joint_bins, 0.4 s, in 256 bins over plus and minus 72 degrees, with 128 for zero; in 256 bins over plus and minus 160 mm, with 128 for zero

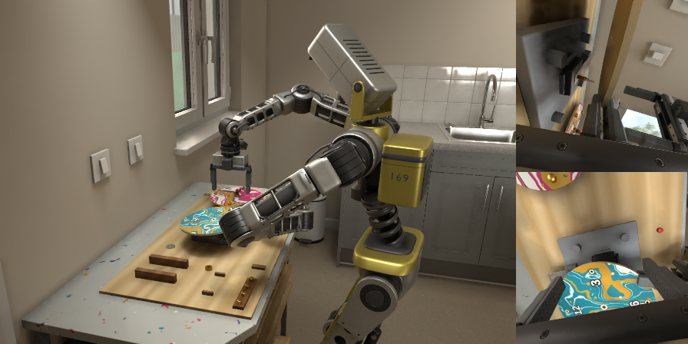R joints 109 1 -118 70 -62 72 -43, 488 22 161, 0 -1 -100, -97 -23 0, 110. L joints 54 27 -112 122 -39 -102 15, 408 58 101, 99 -5 -11, 11 3 99, 5. Torso joints 429. Base. Camera -228 1180 651, 45 -84 -30, -88 -47 1

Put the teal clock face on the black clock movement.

128 128 128 128 128 128 128 255 121 108 136 114 127 128 116 1 129 128 128 128
